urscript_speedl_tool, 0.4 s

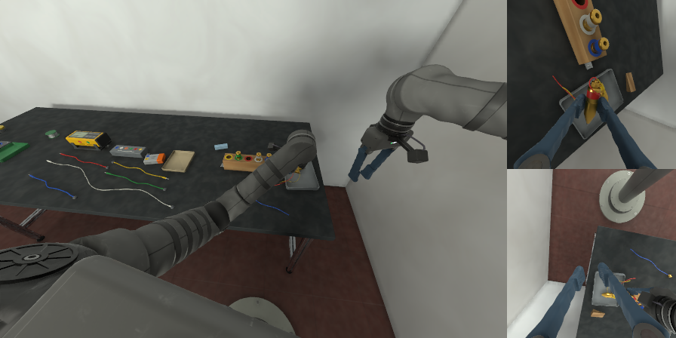R 329 386 351, 0 100 1, -97 0 -24, 28. L 164 524 520, 10 85 51, 57 -47 68, 24. Camera 628, 0 72 70, 100 0 0

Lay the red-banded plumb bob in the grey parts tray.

speedl(in_tool([0.121, -0.102, -0.005, 0.01, -0.02, -1.15]), a=5) # right
rq_move(197) # right
speedl(in_tool([-0.052, 0.048, 0.084, 0.71, -0.03, -1.02]), a=5) # left
rq_move(255) # left
